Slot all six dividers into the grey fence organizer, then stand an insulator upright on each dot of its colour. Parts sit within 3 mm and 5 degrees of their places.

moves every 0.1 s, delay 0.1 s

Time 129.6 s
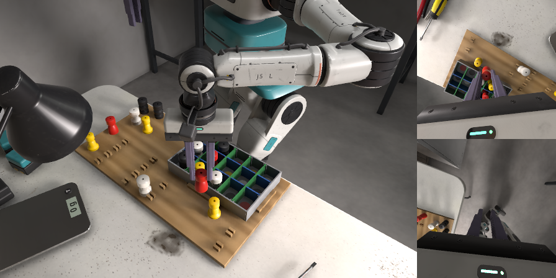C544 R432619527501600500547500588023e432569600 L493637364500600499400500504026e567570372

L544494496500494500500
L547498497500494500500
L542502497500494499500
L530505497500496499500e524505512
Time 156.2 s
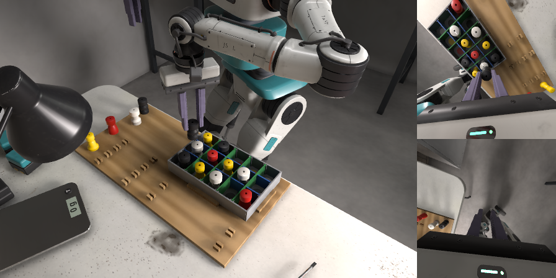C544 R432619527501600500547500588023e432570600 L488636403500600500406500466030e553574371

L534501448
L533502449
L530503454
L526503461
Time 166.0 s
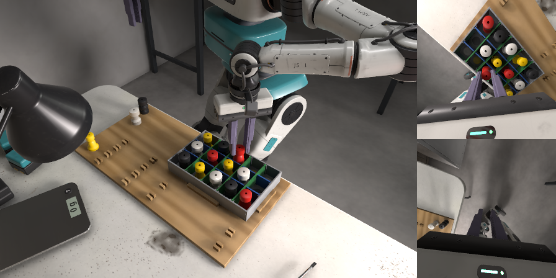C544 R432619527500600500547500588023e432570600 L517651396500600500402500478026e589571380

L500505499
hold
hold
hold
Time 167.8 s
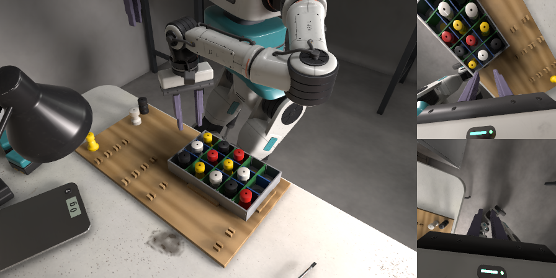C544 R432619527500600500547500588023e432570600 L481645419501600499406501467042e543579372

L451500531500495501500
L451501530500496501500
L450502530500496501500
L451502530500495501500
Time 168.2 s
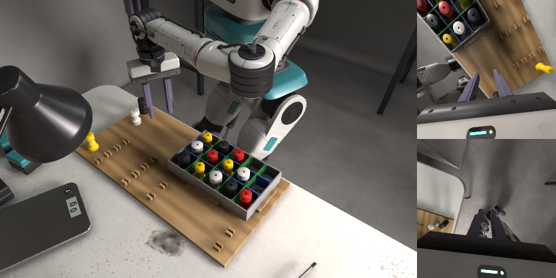C544 R432619527500600500547500588023e432570600 L459646432501600500408501460042e517580380

L456503527500496501500
L462505523500497501500
L473506516500498501500
L484506509500499502500
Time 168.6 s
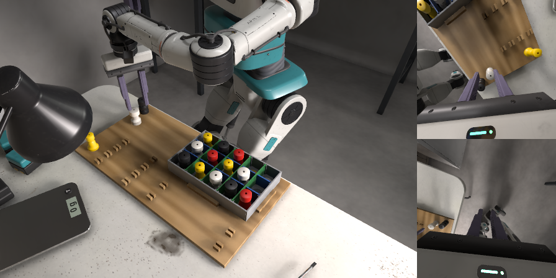C544 R432619527500600500547500588023e432570600 L441647444501600500411501455042e499582394

L493506503
L498506500
L499504500
L500502500500500500500
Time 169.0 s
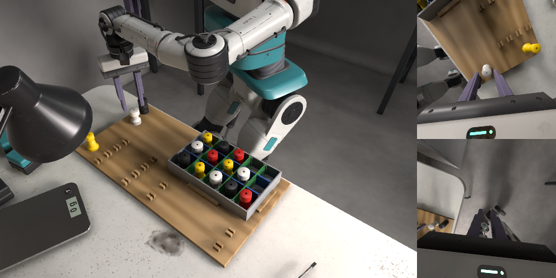C544 R432619527500600500547500588023e432570600 L438650445500600500411500454042e496583397

hold
hold
L500504499e500497499
L500509499e501501499
L500511499e501504500
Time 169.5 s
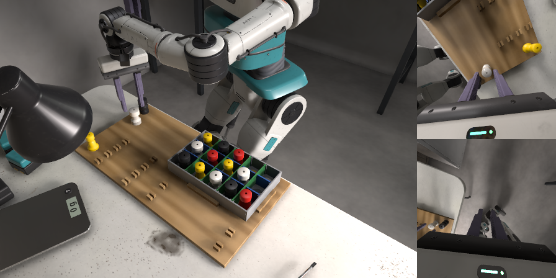C544 R432619527500600500547500588023e432570600 L438651445500600500411500454042e496583397

L500511500500500500460
L500508500500500500460
L500505500500500500460
hold
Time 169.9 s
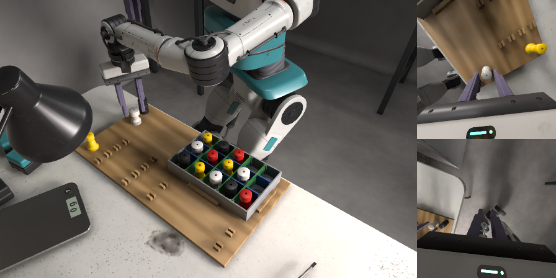C544 R432619527500600500547500588023e432570600 L438655445500600500411500454042e496585398

hold
L500500500500500500490
L500500500500500500490
L500500500500500500490
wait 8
L500490500
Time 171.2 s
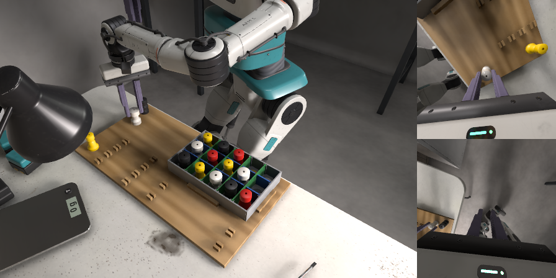C544 R432619527500600500547500588023e432570600 L438656445500600500411500454030e496585398

L500478500
L500465500
L501459500
L508469495
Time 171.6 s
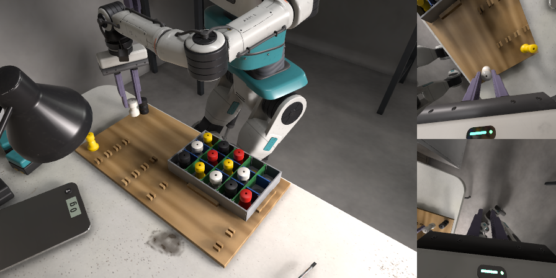C544 R432619527500600500547500588023e432570600 L438644445500600500411500454030e496581397

L517486489
L530494479
L543495472
L551496467e547497466
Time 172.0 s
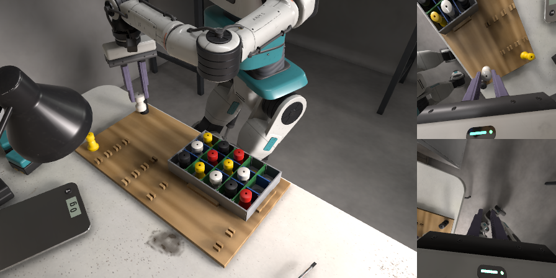C544 R432619527501600500547500588023e432570600 L448638438499600499411499454030e502577391

L553497466e553495468
L553498465
L553498465
L554499465
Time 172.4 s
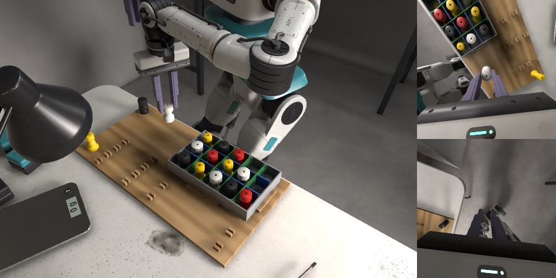C544 R432619527501600500547500588023e432570600 L471636423499600500411499454030e525576376

L554499465
L554499465
L553500465
L553501465
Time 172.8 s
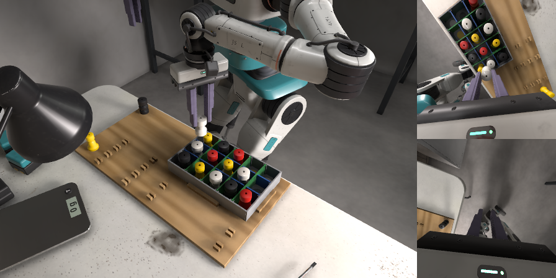C544 R432619527501600500547500588023e432570600 L495636408499600500411499454030e556575371

L553501465
L554501466
L553501466
L547502469e551491533
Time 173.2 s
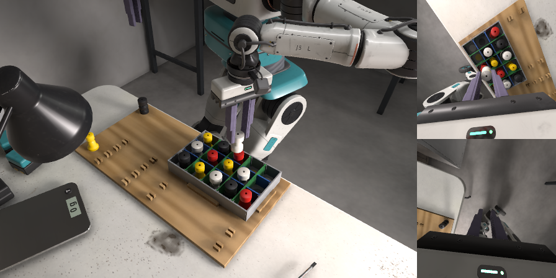C544 R432619527501600500547500588023e432570600 L518636392500600500411500454030e589570380

L541504473
L528504481
L518504488
L508505494
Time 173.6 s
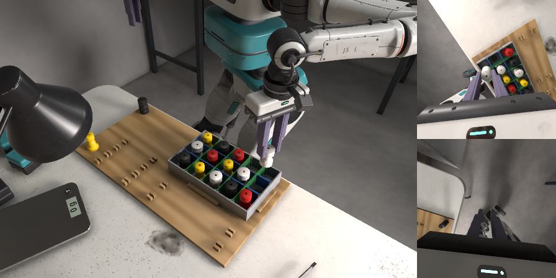C544 R432619527500600500547500588023e432570600 L533638382500600500411500454030e607566393

L502506498
hold
hold
hold
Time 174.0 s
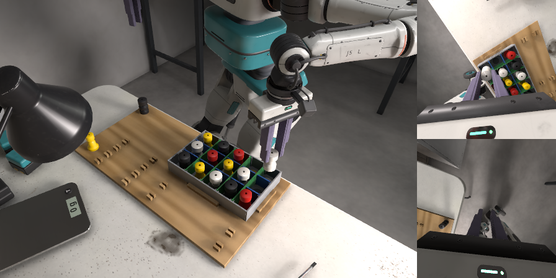C544 R432619527500600500547500588023e432570600 L534640381500600500411500454030e608566394

L500508501
L500517501
L500523500
L500525500
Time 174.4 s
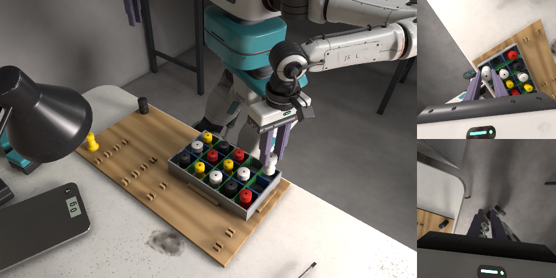C544 R432619527500600500547500588023e432570600 L534645381500600500411500454030e608565393

L500523500
L501518500500499500510
L500511500
L500505500
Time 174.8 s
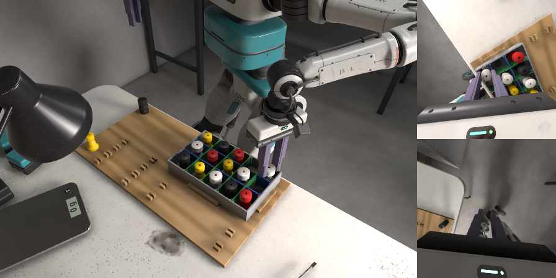C544 R432619527500600500547500588023e432570600 L535654381500600500412500453030e606565392

hold
hold
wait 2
L500489500
L498479500
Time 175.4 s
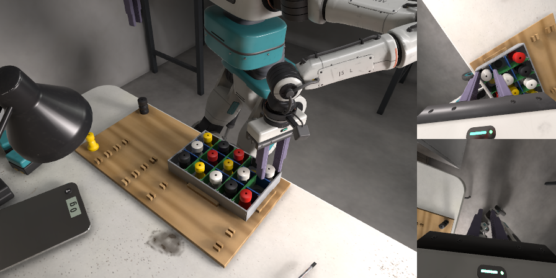C544 R432619527500600500547500588023e432570600 L534655381500600500412500453040e605565391

L491482502
L481490505
L465495510
L451496514500500500495
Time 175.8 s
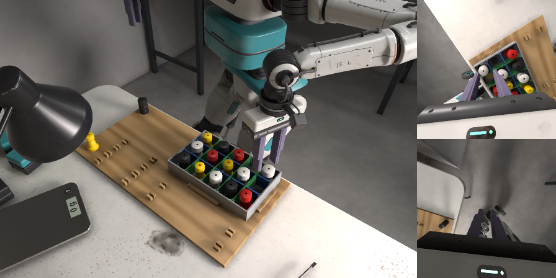C544 R432619527500600500547500588023e432570600 L530648382500600500412500453040e604566390

L442496516
L439497517
L439498517e434512476
L439498517
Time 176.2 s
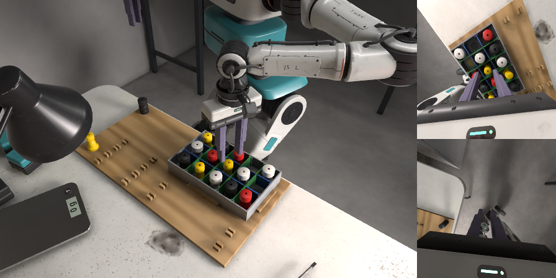C544 R432619527500600500547500588023e432570600 L507646389501600500412501453040e580573376

L440498517
L439499517
L439499517
L439500517
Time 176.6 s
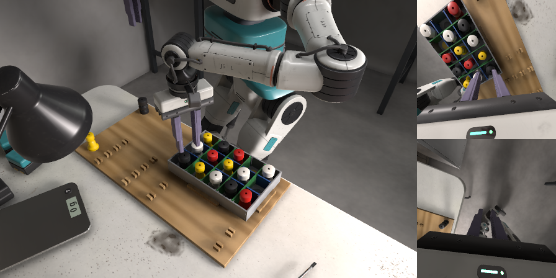C544 R432619527500600500547500588023e432570600 L480645397501600500412501453035e550577371

L439500517
L439501517e443501519
L439501517e445500524
L439502517e447499529
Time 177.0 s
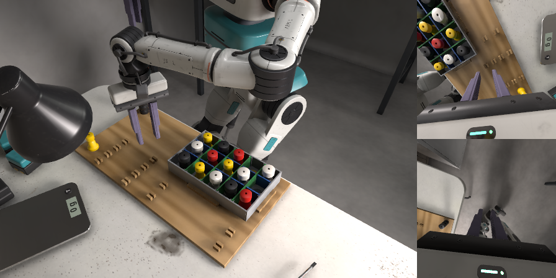C544 R432619527500600500547500588023e432570600 L453645404501600500412501453035e523578378

L439503516
L440503516
L445504514
L453504512
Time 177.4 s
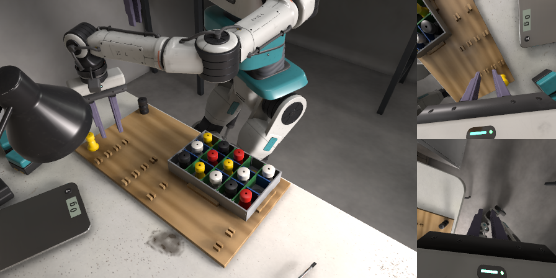C544 R432619527500600500547500588023e432570600 L427646412502600500412501453035e499578394

L466505508
L479505504
L490507500
L497507499
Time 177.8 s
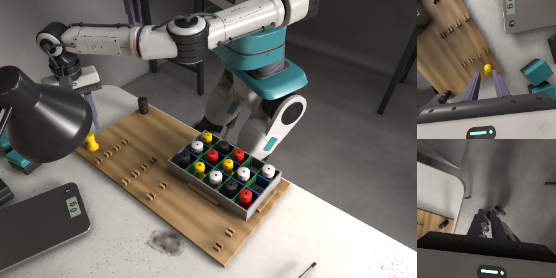C544 R432619527500600500547500588023e432570600 L412648417501600500412501453035e486578411

hold
hold
hold
L500505499
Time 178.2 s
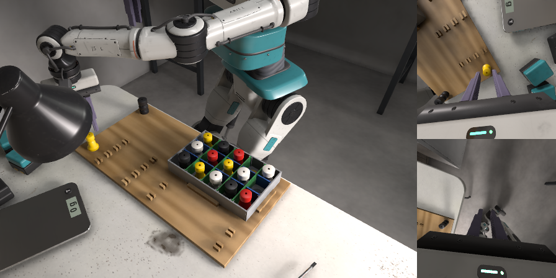C544 R432619527500600500547500588023e432570600 L411650417500600500411500453035e486579411

L500509499
L500511499
L500511499500501500465
L500508500
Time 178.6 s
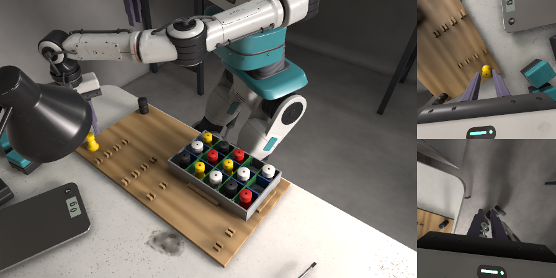C544 R432619527500600500547500588023e432570600 L411653416500600500412500453035e486581412

L500505500
hold
L500501500
hold
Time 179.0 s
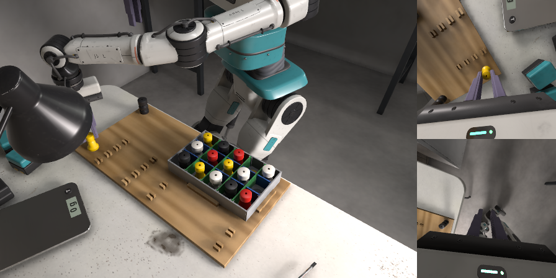C544 R432619527500600500547500588023e432570600 L411655416500600500411500454023e486582412

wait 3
L500491500
L500479500
L500464500
L501457500e501476495
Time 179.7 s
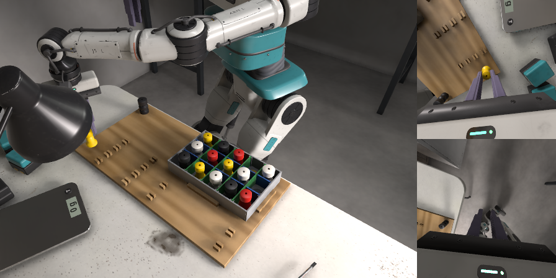C544 R432619527500600500547500588023e432570600 L411649416500600500411500454023e486580411

L509469498
L519486495500501500500
L535495491501503500500
L548496489501505499500
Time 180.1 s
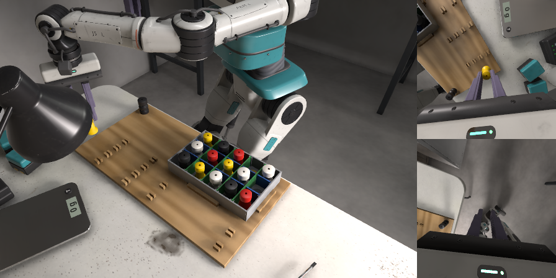C544 R432619527501600500547500588023e432570600 L417638415499600499411499455023e489573404

L557496487501506499500
L561497486501506499500e551501459
L564498485501506499500e554498464
L565499485501506498500
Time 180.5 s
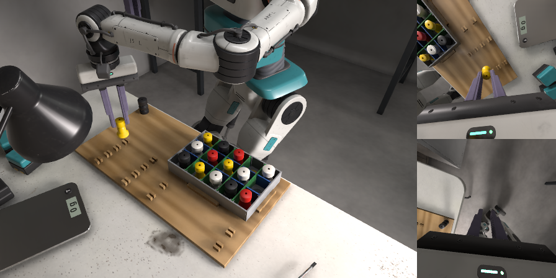C544 R432619527501600500547500588023e432570600 L442636409499600500407499463023e510575384

L564499485500506498500
L564499485500507498500
L564499485501507499500
L564500485501506499500
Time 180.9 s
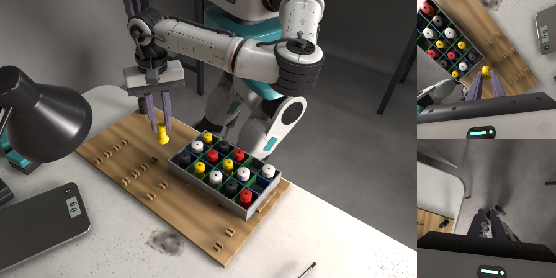C544 R432619527501600500547500588023e432570600 L470636402499600499404499473023e535574373

L564500485500506499500
L564501485500507499500
L564502485500507499500
L563502485500506499500
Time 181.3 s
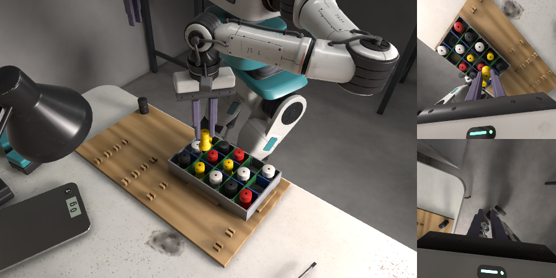C544 R432619527501600500547500588023e432570600 L498636395499600500402499482023e566573372

L558502486501505498500
L551503488501505499500
L537504491500504499500
L523504494
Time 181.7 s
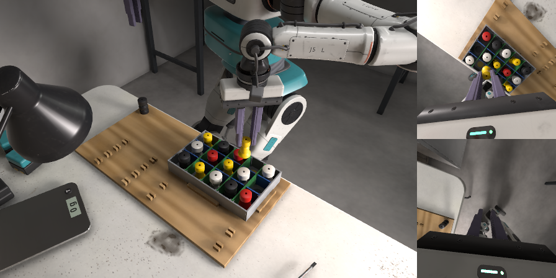C544 R432619527501600500547500588023e432570600 L522637389499600500401500490023e595569383

L511505497500501499500
L504507499
hold
hold
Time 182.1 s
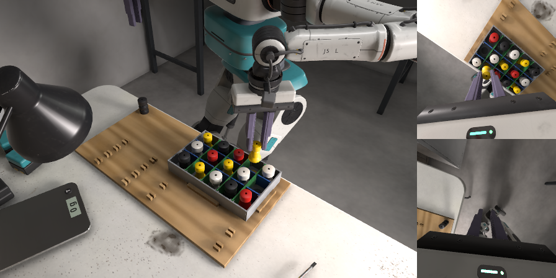C544 R432619527500600500547500588023e432570600 L526639388501600500400501491023e601567387

L499500500
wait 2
L500507500
L500515500
L500521500
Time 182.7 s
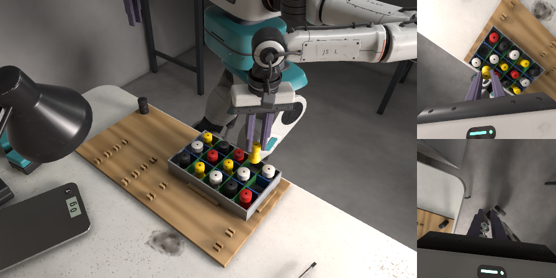C544 R432619527500600500547500588023e432570600 L526641388500600500400501491023e600567387

L500525500e499503498
L500524500
L500520500499500501510
L500512500
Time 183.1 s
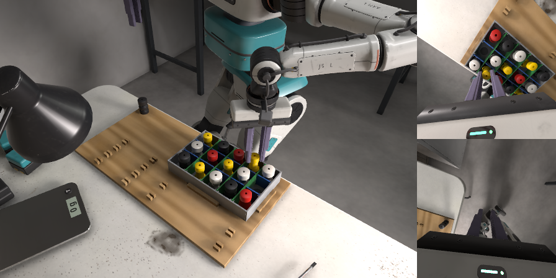C544 R432619527500600500547500588023e432570600 L526651388501600500400501491023e599568386

L500505500500500500500
L500502500
hold
hold
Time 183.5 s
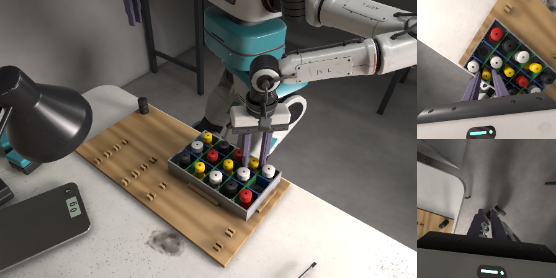C544 R432619527500600500547500588023e432570600 L526654388500600500400500491033e598568385

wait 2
L500490500
L499480501
L494483506
L486490512
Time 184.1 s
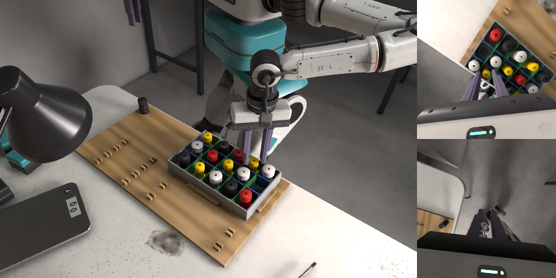C544 R432619527500600500547500588023e432570600 L526650388500600500400500491033e599568386

L473494522
L462495531500500500508
L456496536e441512472
L454497538e434510476
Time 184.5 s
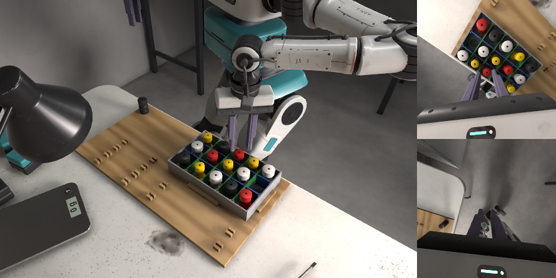C544 R432619527500600500547500588023e432570600 L515647398500600500400500491033e587572379

L454498538e430510483
L455499539e428511491
L454499539e427508499
L454499539
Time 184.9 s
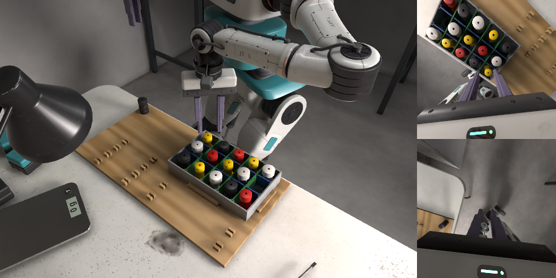C544 R432619527500600500547500588023e432570600 L495645414501600499400500491041e556576371

L454500539
L454500539
L454501539
L454501539
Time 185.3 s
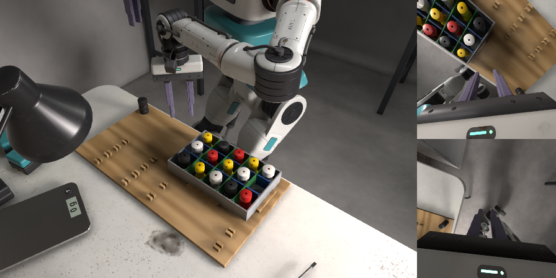C544 R432619527500600500547500588023e432570600 L475645432501600499400501491041e525579377

L454502539e450501531
L455503538e455501534
L459504534e462502534
L465505529e470503531
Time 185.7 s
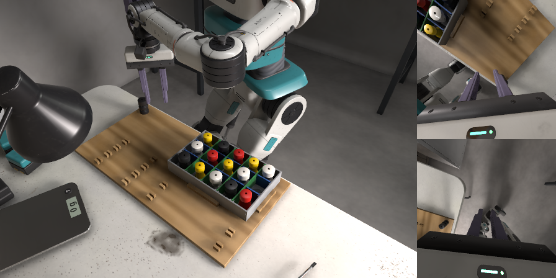C544 R432619527500600500547500588023e432570600 L455646449501600499400501491041e502581391

L475505520e481503522
L485505512e490503513
L493506505e496501505
L497507501
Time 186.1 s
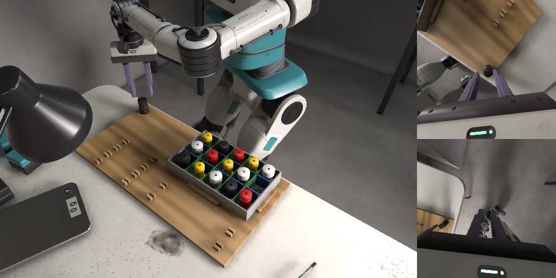C544 R432619527500600500547500588023e432570600 L444648458501600500400501491041e492582402

hold
hold
hold
L500505500
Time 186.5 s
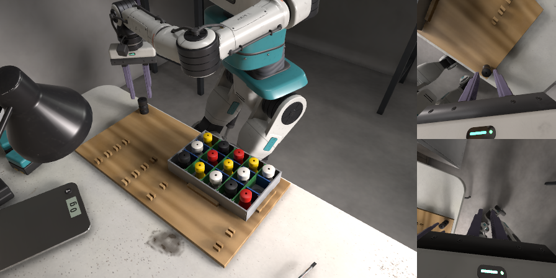C544 R432619527500600500547500588023e432570600 L443650459500600500400500491041e492582402

L500509499
L501511499
L500511499500500500460
L500509500
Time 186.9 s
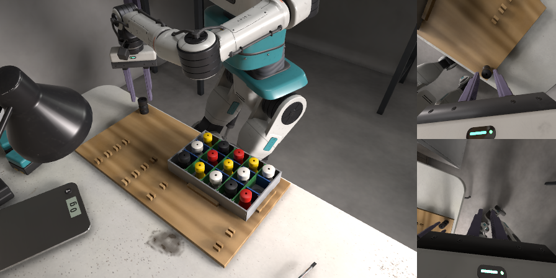C544 R432619527500600500547500588023e432570600 L443653459500600500400500491041e492584402

L500505500
hold
L500500500
hold
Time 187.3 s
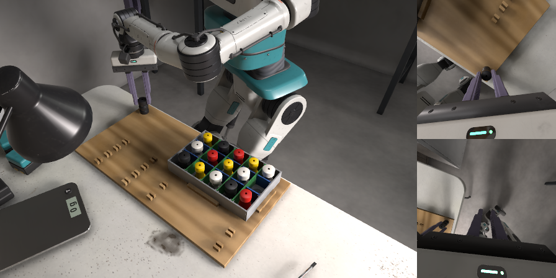C544 R432619527500600500547500588023e432570600 L443656458500600500400500491030e493585402

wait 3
L500490500
L500478500
L500465500
L501459499
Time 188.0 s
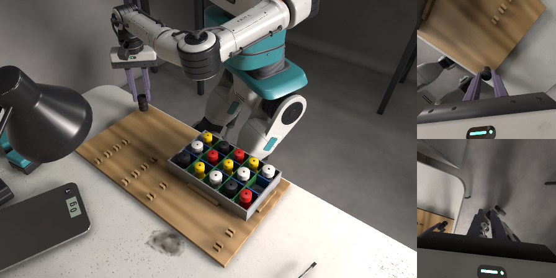C544 R432619527500600500547500588023e432570600 L443651459500600500400500491029e492583402

L506470494
L513486487
L524495476
L533496466
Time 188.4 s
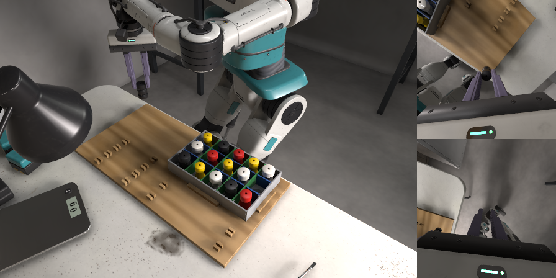C544 R432619527500600500547500588023e432570600 L446639456500600500400500491029e494577399

L539496460e542496463
L541497458
L542498458
L542498458
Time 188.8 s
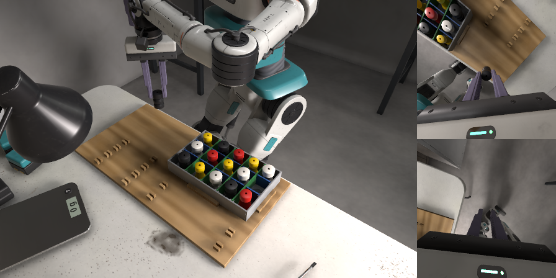C544 R432619527501600500547500588023e432570600 L462637439499600500400499491029e512576383

L542498458
L541499458
L541500458
L542500458
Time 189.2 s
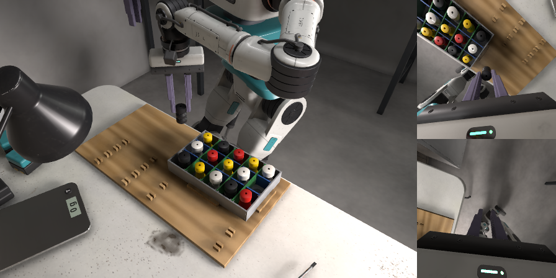C544 R432619527501600500547500588023e432570600 L480636420499600500400499491029e538576373

L542499458
L541500458
L541501458
L541501457
